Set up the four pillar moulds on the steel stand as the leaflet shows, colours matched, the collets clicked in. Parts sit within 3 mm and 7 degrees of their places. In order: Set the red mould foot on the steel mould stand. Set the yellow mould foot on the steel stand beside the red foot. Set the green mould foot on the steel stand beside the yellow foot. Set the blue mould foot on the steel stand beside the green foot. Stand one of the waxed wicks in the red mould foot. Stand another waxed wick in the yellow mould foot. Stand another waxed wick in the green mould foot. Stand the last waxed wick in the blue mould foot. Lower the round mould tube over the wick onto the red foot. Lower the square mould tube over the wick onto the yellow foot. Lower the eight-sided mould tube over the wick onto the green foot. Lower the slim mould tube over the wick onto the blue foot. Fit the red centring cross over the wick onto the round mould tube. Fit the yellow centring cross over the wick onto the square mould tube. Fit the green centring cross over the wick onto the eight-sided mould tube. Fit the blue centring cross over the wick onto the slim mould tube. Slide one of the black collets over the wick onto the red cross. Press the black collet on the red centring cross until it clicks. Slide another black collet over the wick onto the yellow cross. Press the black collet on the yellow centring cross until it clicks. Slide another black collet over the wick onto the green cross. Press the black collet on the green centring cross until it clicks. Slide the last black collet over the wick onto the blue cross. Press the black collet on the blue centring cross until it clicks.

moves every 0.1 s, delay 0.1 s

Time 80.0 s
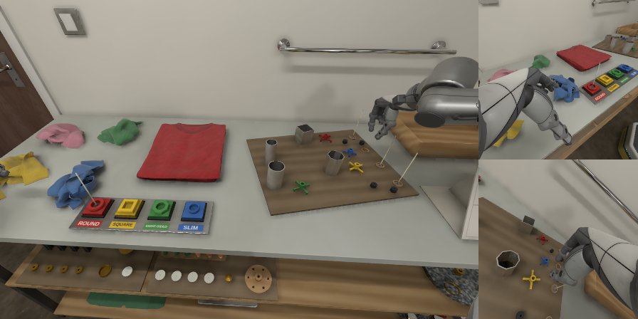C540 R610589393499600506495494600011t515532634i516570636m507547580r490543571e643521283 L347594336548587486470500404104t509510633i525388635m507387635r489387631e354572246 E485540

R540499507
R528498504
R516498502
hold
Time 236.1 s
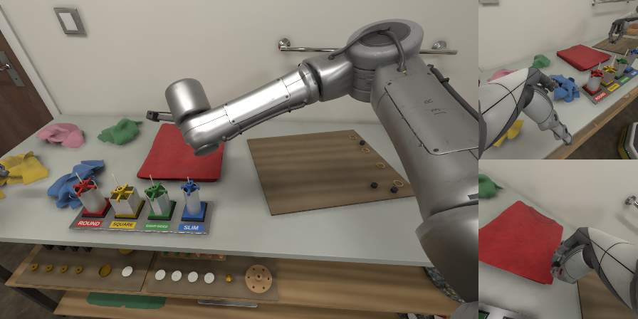C540 R473595377496600504515497599009t516537634i526562636m507563635r489546560e562525343 L347594336548587485470500405104t509510633i525388635m507387635r489387631e354572246 E485540

R450492479500497500500t499510497e451500497
R450492479500497501500t499510497e450499494
R450492479t499510497e450499491
R450492479500498501500t499510497e449500488
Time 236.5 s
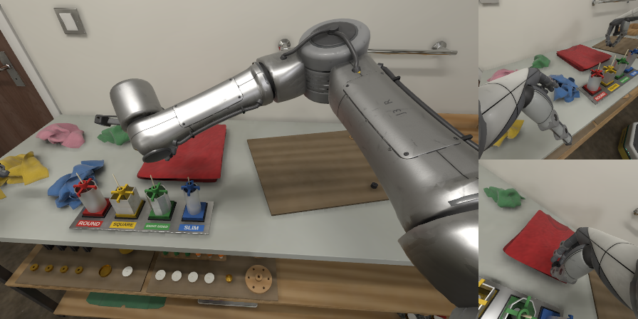C540 R451592368496600503511497599009t516537634i526561636m507563635r489546560e541524342 L347594336548587485470500405104t509510633i525388635m507387635r489387631e355572246 E485540

R449492479501497500500t499510497
R450491479501497500500t499510497
R450491479500498501500t499510497
R450492479500498501500t499510497e451504476
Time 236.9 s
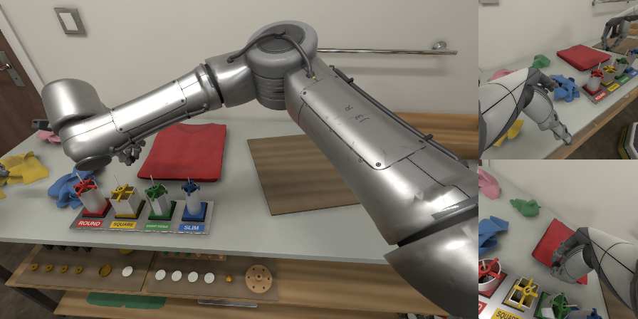C540 R428589359496600503507497600009t516537634i526561636m507563635r489546560e520524336 L347594336548587485470500405104t509510633i525388635m507387635r489387631e355572246 E485540

R451492479t499510497i498495498e451504472
R454492480501498501500t499510497e454506471
R461493483t499510497e461506472
R472495489t499510497
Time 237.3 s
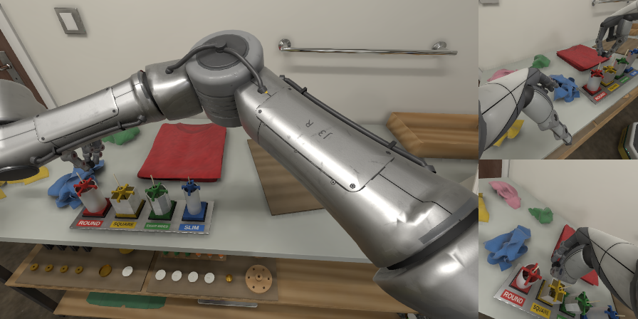C540 R407586351496600503505497600009t516537634i526561635m507563635r489546560e501526325 L347594336548587485470500405104t509510633i525388635m507387635r489387631e355572246 E485540

R484496493t499510497
R494497497t499510497
Rt499510497
Rt499510497
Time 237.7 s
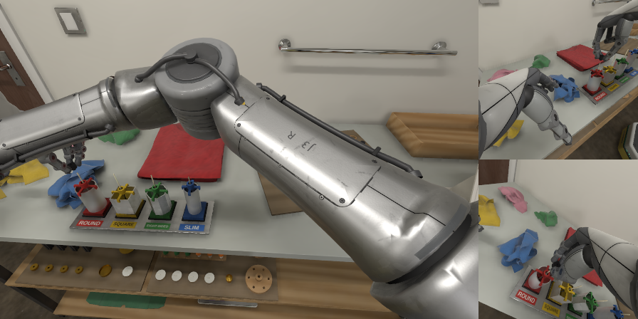C540 R401585349496600503505497600009t516537634i526562635m507563635r489546560e492527318 L348594336548587485470500405104t509510633i525388635m507387635r489387631e355572246 E485540

Rt499510497
R502499499t499510497
Rt499510497
R503501499t499510497
R503503499t499510497
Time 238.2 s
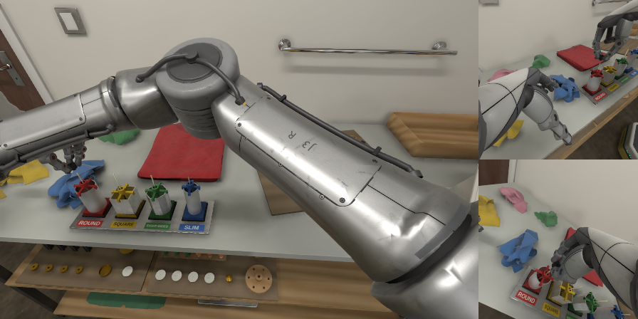C540 R401585349495600503505497600009t516537634i526562635m507563635r489546560e493527319 L347594336548587485470500405104t509510633i525388635m507387635r489387631e355572246 E485540

R503504499t499510497m500495498
R502504499t499510497
R502504499t499510497
R502504498t499510497
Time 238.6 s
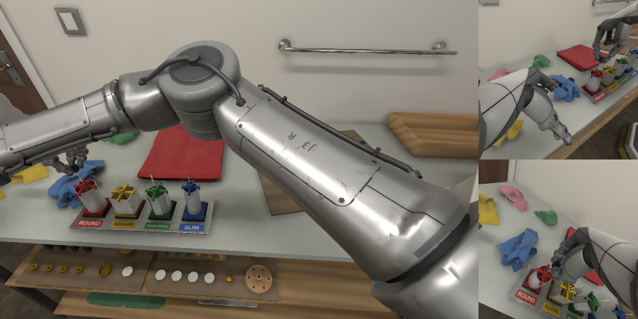C540 R401587349495600503505497600009t516537634i526561635m507563635r489546560e493528319 L347594336548587485470500405104t509510633i525388635m507387635r489387631e355572246 E485540

R502505498t499510497
R501505499t499510497e497500496
R501505499t499510497e496498495
R502504499t499510497e495497495
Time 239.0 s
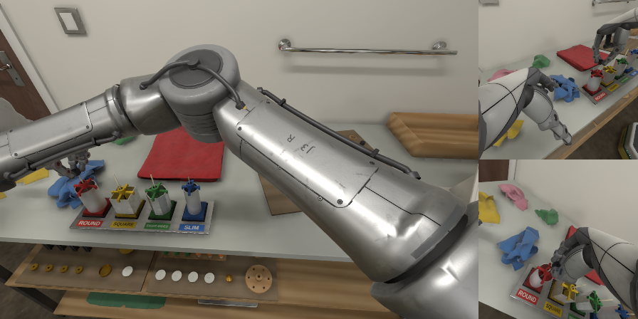C540 R401590348495600503505497600009t516537634i526561635m507563635r489546560e493528319 L347594336548587485470500405104t509510633i525388635m507387635r489387631e355572246 E485540

R502504499t499510497e496500496
R502504499t499510497
R501505499t499510497
R501505499t499510497
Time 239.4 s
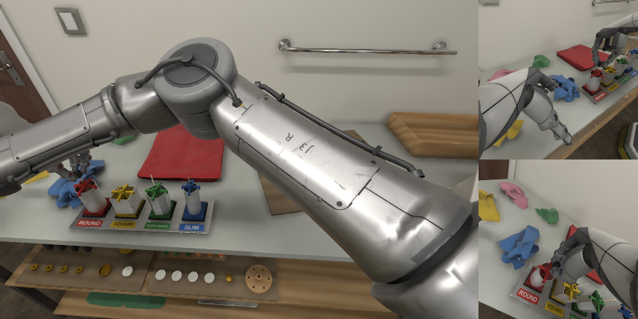C540 R401592348495600503505497600009t516537634i526561635m507563635r489546560e492527318 L347594336548587485470500405104t509510633i525388635m507387635r489387631e355572246 E485540

R502504499t499510497
R502504499t499510497
R501504499t499510497
R501505499t499510497
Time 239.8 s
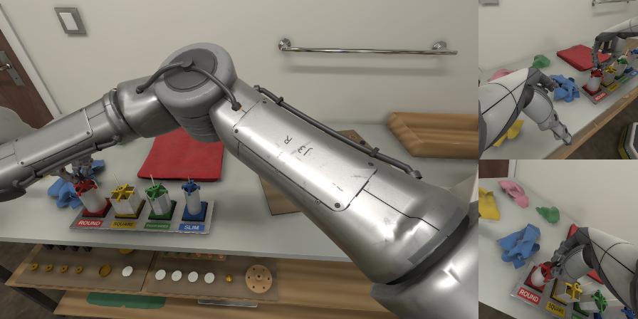C540 R401595348495600503505497600009t516537634i526561635m507563635r489546560e492528319 L347594336548587485470500405104t509510633i525388635m507387635r489387631e355572246 E485540

R502505499t499510497
R502504499t499510497
R502502499t499510497
Rt499510497
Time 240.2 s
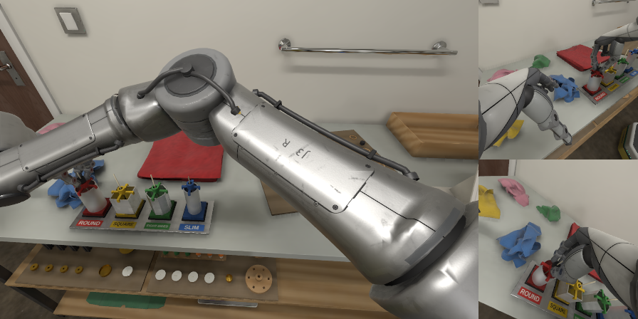C540 R401597348495600503505497600009t516537634i526561635m507563635r489546560e492530319 L347594336548587485470500405104t509510633i525388635m507387635r489387631e355572246 E485540

Rt499510497
Rt499510497
R501500499t499508498i499496499m500495498
Rt500503499i500498499m500498499
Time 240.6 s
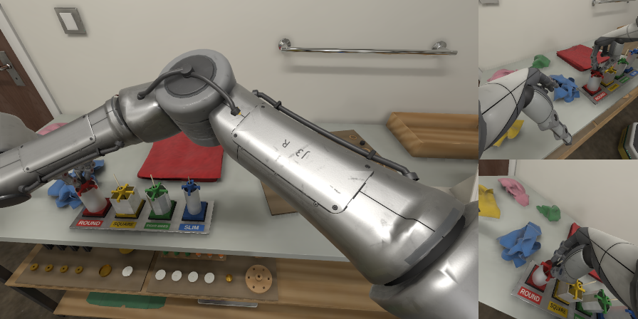C540 R401597348495600503505497600009t516537634i526561635m507563635r489546560e492530319 L347594336548587485470500404104t509510633i525388635m507387635r489387631e355572246 E485540

Rt500500499i500501500m500501500
Rt500499500
Ri500501500m500501500
Rt500499500i500501500m500501500
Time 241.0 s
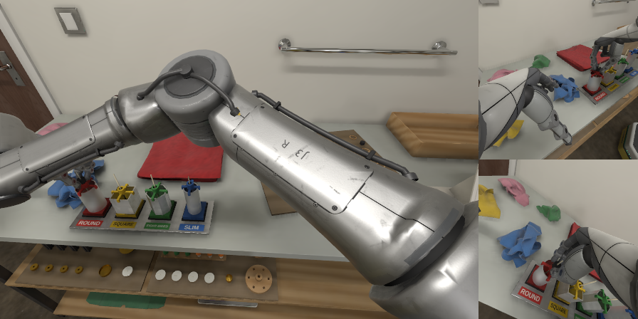C540 R401597348495600503505497600012t516536634i526562635m507565635r489546560e492530319 L347594336548587485470500405104t509510633i525388635m507387635r489387631e355572246 E485540

R502499499t500498500i500503500m500502500
Rt499494500i500508500m500507500r500499502
Rt499493500i500510500m500508500r500499506
Rt499496500i500507500m500505500r500498508
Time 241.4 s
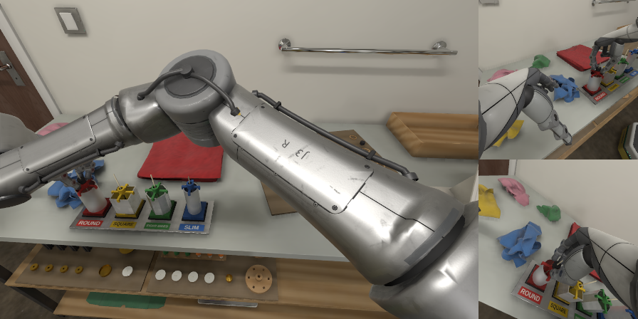C540 R401598348495600503505497600021t515532634i526568635m507570635r489546561e492530319 L347594336548587485470500405104t509510633i525388635m507387635r489387631e355572246 E485540

Rr500498507
Rr500499505
hold
Rr500500502
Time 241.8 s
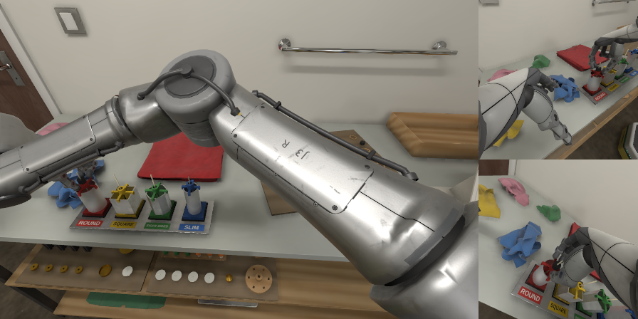C540 R401598348495600503505497600028t515529634i526573635m507573635r489544570e492530319 L347594336548587485470500405104t509510633i525388635m507387635r489387631e355572246 E485540

hold
R501494499
R501489499
R502489497
R502491495
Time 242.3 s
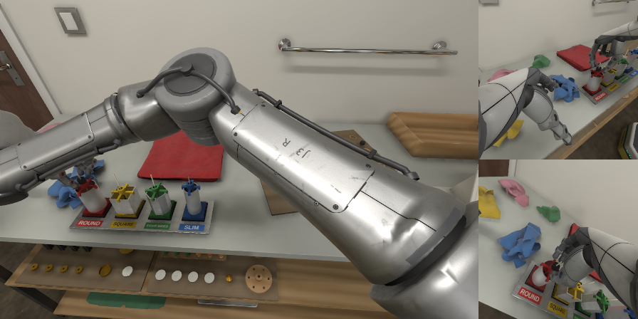C540 R401596348495600503505497600028t515529634i526573635m507573635r489544571e492529319 L347594336548587485470500405104t509510633i525388635m507387635r489387631e355572246 E485540

R502494493
R502497490
R502499490
R502499492
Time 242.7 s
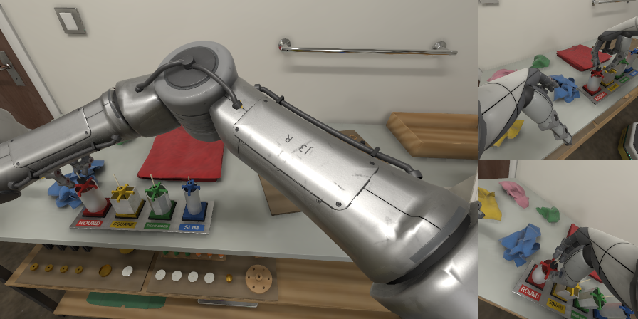C540 R401593346495600503505497600028t515529634i526573635m507573635r489544571e492528318 L347594336548587485470500405104t509510633i525388635m507387635r489387631e355572246 E485540

R502501495
R501504497
R501507498e496504497
R502510498
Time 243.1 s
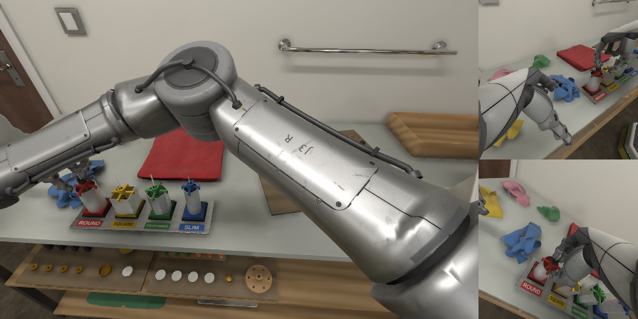C540 R401594344495600504505497600027t515529634i526573635m507573635r489544571e492528318 L347594336548587485470500405104t509510633i525388635m507387635r489387631e355572246 E485540

R503514497
R502518497
R502518497m500501502
hold
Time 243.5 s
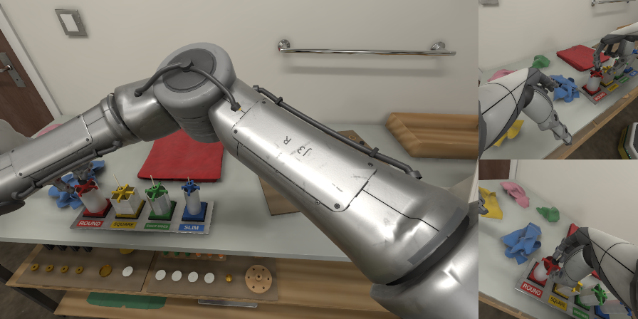C540 R401595345494600506505494600027t515529634i526572634m507572634r489544571e491528319 L347594337548587486470501404104t509510633i525388635m507387635r489387631e354572247 E485540

Ri499500502
Rm500502503
R502512497i499501502
R502507497m500503503
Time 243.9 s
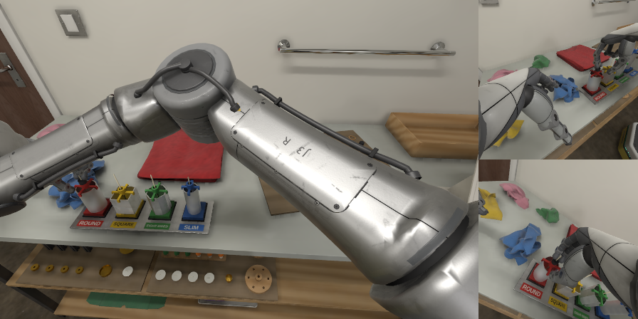C540 R401595345494600507505493600027t515529634i526572635m507572634r489544571e491528319 L347594337548587486470501405104t509510633i525388635m507387635r489387631e354572247 E485540

R502501498
R502495498
R502494498498500500500
Ri500500499
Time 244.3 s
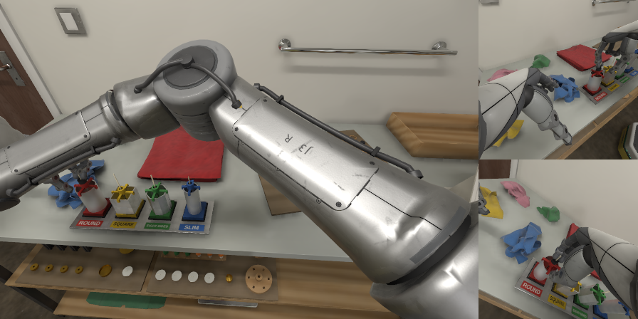C540 R401594343495600504505496600028t515529634i525573636m507574637r489544571e492527318 L347594336548587485470500404104t509510633i525388635m507387635r489387631e355572246 E485540

Rm500499499
Ri501500499
Rm500499499
Rm500499499
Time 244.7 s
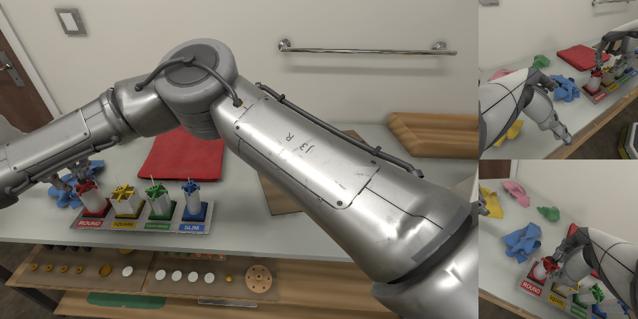C540 R401593343495600503505497600028t515529634i525573635m507573636r489544571e492527319 L347594336548587486470500404104t509510633i525388635m507387635r489387631e355572246 E485540

R502499499
R503499499
hold
hold
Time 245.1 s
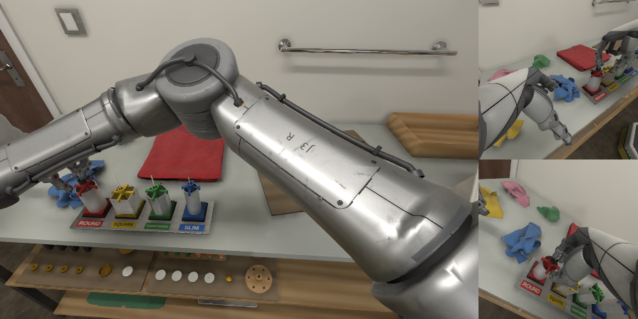C540 R402593343495600503505497600027t515529634i526573635m507572635r489544571e493527319 L347594336548587485470500405104t509510633i525388635m507387635r489387631e355572246 E485540

hold
hold
R502497499t500499500i500501500m500502500
R502490499t499495500i500504500m500505500
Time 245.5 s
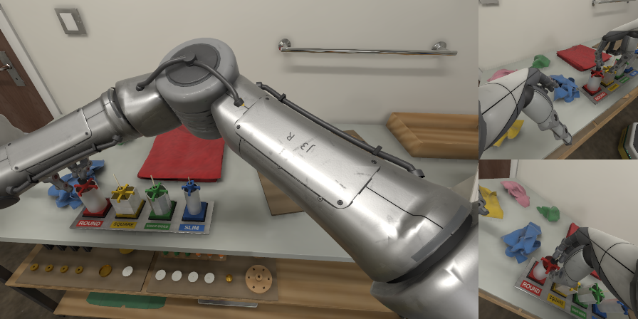C540 R402593343495600503505497600028t515529634i526573635m507572635r489544571e493527319 L347594336548587485470500405104t509510633i525388635m507387635r489387631e355572246 E485540

R503482500t499492500i500508500m500508500
R508478501t499491500i500508500m500508500e506488501
R517477503e513483506
R532481508e526483516
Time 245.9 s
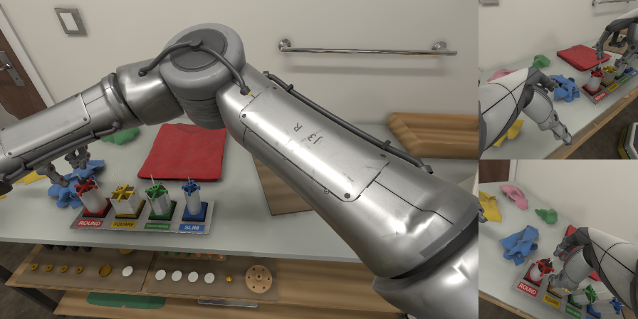C540 R404586344495600504504497600044t514521634i526581635m507581635r489544571e495523319 L348594336548587485470500405104t509510633i525388635m507387635r489387631e355572246 E485540

R546488512m500501500e539486524
R554495514500499500500e546489527
R556499514e548492525
R556503514e549495522
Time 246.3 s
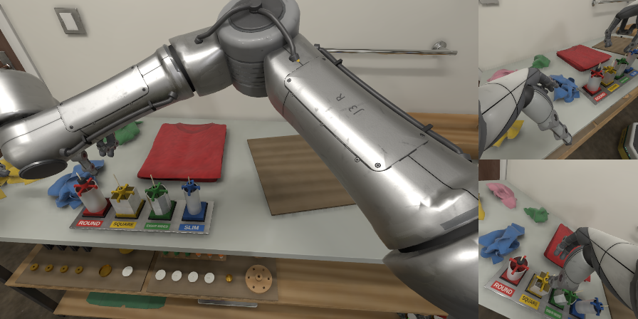C540 R423582349494600504504496600048t513519634i526582635m507583635r489544571e511516329 L347594336548587485470500405104t509510633i525388635m507387635r489387631e355572246 E485540

R556505514e549498519
R556506515e550501517
R557508515499499499500e550502514
R557509514e552503511
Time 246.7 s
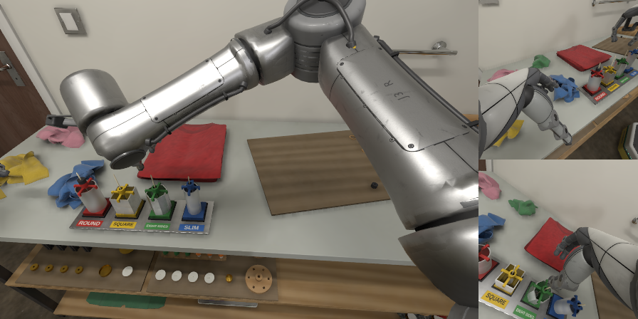C540 R446584355494600504503496600048t513519634i526582635m507583635r489544571e533513337 L347594336548587486470500404104t509510633i525388635m507387635r489387631e355572246 E485540

R557509514e552504508
R556509513e551505505
R556509512500499500500e552506502
R556509511
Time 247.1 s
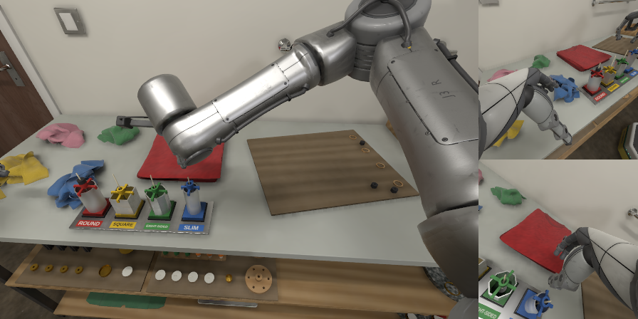C540 R470588361494600504502496600048t513519634i526582635m507583635r489544571e556514341 L347594336548587486470500405104t509510633i525388635m507387635r489387631e354572246 E485540

R557508510
R557509509
R556508509500499499500e552506487
R556508508e551504483
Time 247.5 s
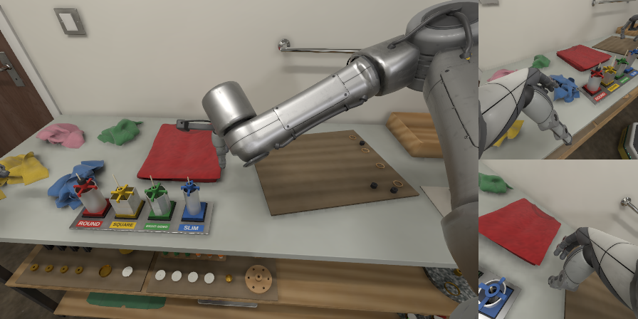C540 R494592366494600504501496600048t513519634i526582635m507583635r489544571e581518339 L347594336548587486470500405104t509510633i525388635m507387635r489387631e354572246 E485540

R557509506e552506480
R557509505500499500500e552506476
R558509505
R558508504
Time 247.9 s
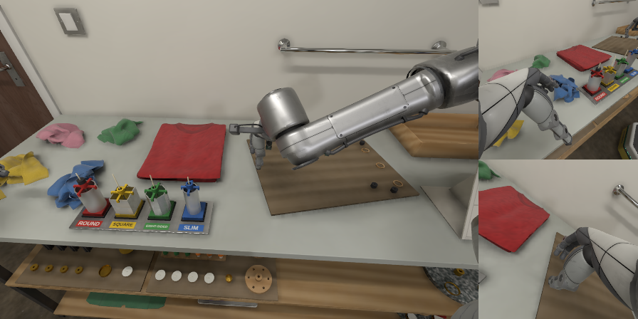C540 R518596369494600504499496600048t513519634i526582635m507583635r489544571e604520329 L347594336548587486470500404104t509510633i525388635m507387635r489387631e354572246 E485540

R557508503
R557509502500499500500
R557509501e538502461
R557508500e533499460
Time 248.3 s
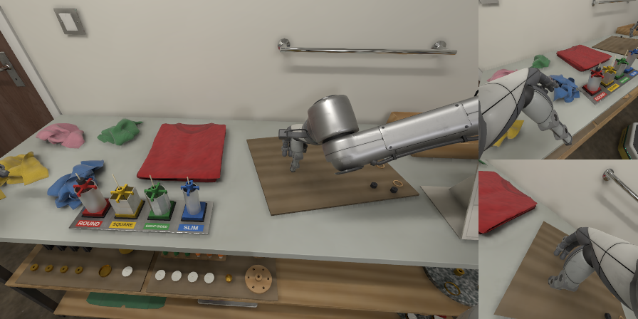C540 R542600370494600504498496600048t513519634i526582635m507583635r489544571e624523314 L347594336548587486470500404104t509510633i525388635m507387635r489387631e354572246 E485540

R557508500500500500500e529500460
R557509499500499500500
R557509498
R557508499
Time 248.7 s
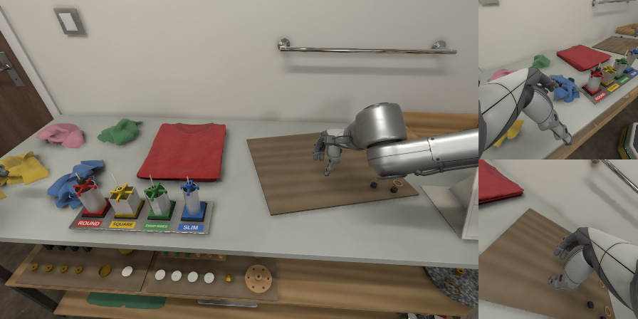C540 R567604370494600504497496600048t513519634i526582635m507583635r489544571e638523296 L347594336548587486470500404104t509510633i525388635m507387635r489387631e354572246 E485540

R557509499500500500500
R557510498
R556511498
R553512499500500500500
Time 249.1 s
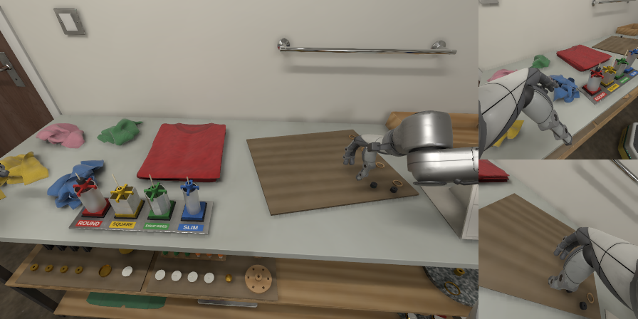C540 R591608370494600503497496600048t513519634i526582635m507583635r489544571e645522280 L347594336548587486470500404104t509510633i525388635m507387635r489387631e354572246 E485540

R547512499
R534511499
R521509499
R509505499
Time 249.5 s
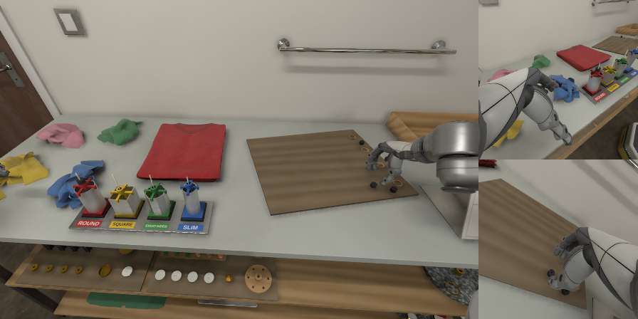C540 R608613370494600503496496600048t513519634i526582635m507583635r489544571e646522272 L347594336548587486470500404104t509510633i525388635m507387635r489387631e354572247 E485540

hold
R500499499
R500499499500499500500
hold
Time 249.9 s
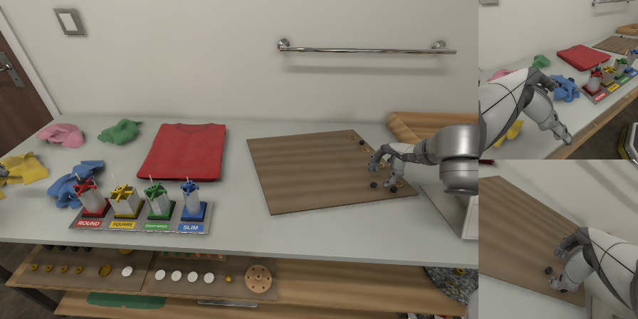C540 R610614370494600503496497600048t513519634i526582635m507583635r489544571e647522272 L347594336548587485470500405104t509510633i525388635m507387635r489387631e354572247 E485540

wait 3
R499499499
hold
R499499499
hold
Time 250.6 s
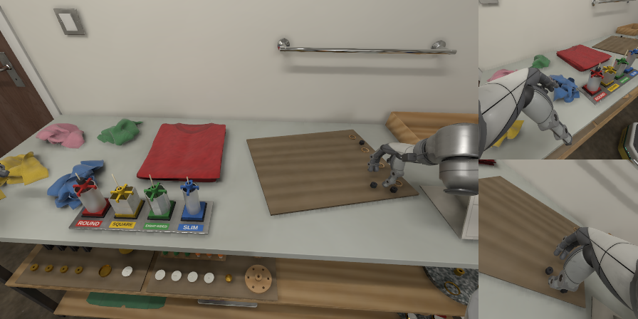C540 R610614370494600503496497600048t513519634i526582635m507583635r489544571e647522272 L347594336548587485470500404104t509510633i525388635m507387635r489387631e354572247 E485540

hold
hold
R501509500t501503500i500497500m500496500
R501519500500501499500t501507500i500493500m500493500
R501522499t502510500i500490500m500490500
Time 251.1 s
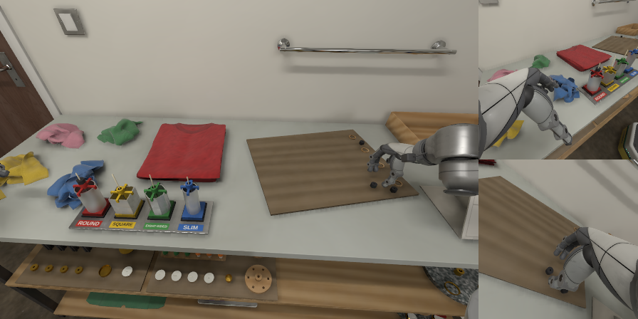C540 R610616370494600503496497600046t513519634i526582635m507582635r489544571e646522273 L347594336548587486470500404104t509510633i525388635m507387635r489387631e354572247 E485540

R501518499t502511500i500489500m500490500
R500510499t502509500i500489500m500489500
Rt501509501i500490500m500489500
Rt501508501i500495500m500495500
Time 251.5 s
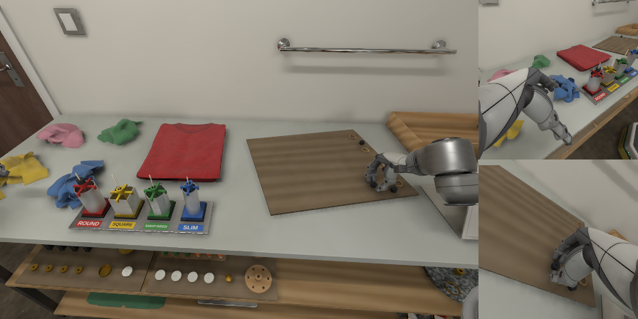C540 R610624370495600503496497600021t515531634i526569635m507569635r489544571e646524277 L347594336548587485470500405104t509510633i525388635m507387635r489387631e354572246 E485540

Rt500499500
Rt500503498i499497499m500497498r500500499
R501500499t500507496i499494498m500494497r500500497
Rt501510497i499494498
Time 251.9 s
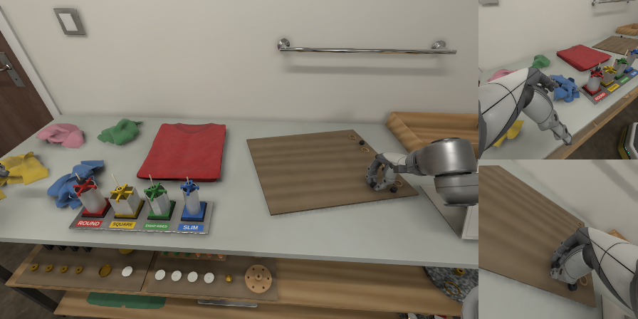C540 R610623370495600503496497600013t516535634i526563635m507564635r489544571e646524277 L347594336548587485470500404104t509510633i525388635m507387635r489387631e354572247 E485540

Rt500509498r500500497
R500499499t500509498r500500497
Rt500509498m499495499r500500497
R500498499t500509498i499495499r500500497
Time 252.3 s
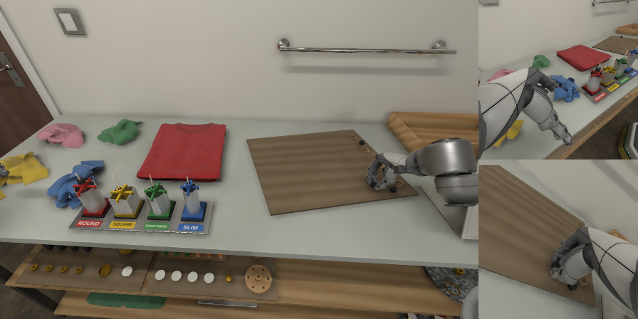C540 R610624370495600503496497600010t516536634i526562635m507562634r489544567e646524277 L347594336548587485470500405104t509510633i525388635m507387635r489387631e354572247 E485540

R500492499t500509497r500501497
R498486499t500509497r500501497
R488481499t500509497r500501497
R476479500t500508497i499495498
